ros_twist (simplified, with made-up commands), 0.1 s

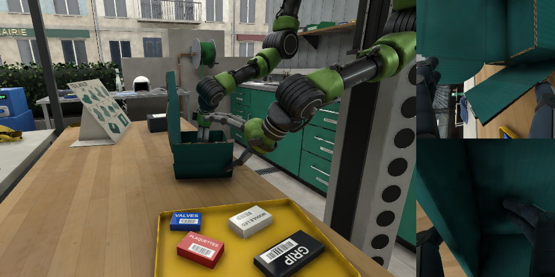R 480 -106 22, 17 -3 -98, 0 100 -4, 57, tips 0 -39 145, 12 33 145, -12 38 147. L 433 159 121, 79 -54 -28, -30 6 -95, 126, tips 0 81 143, 12 -74 147, -12 -74 146. Base. Camera 491 754 316, -5 -96 -29, -100 5 -2

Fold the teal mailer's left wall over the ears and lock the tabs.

right_twist: {linear: {x: 0.000, y: 0.000, z: 0.000}, angular: {x: 0.00, y: 0.00, z: 0.00}}
right_gripper: {position: 0.073}
right_thumb: {thumb_x: 0.000, thumb_y: 0.000, thumb_z: 0.000}
right_index: {index_x: 0.000, index_y: 0.013, index_z: -0.006}
right_middle: {middle_x: 0.000, middle_y: 0.000, middle_z: 0.000}
left_twist: {linear: {x: 0.022, y: -0.008, z: 0.024}, angular: {x: -0.38, y: -0.03, z: 0.10}}
left_gripper: {position: 0.119}
left_thumb: {thumb_x: 0.000, thumb_y: -0.014, thumb_z: 0.005}
left_index: {index_x: 0.000, index_y: 0.000, index_z: 0.000}
left_middle: {middle_x: 0.000, middle_y: 0.000, middle_z: 0.000}
cmd_vel: {linear: {x: 0.000, y: 0.000}, angular: {z: 0.00}}
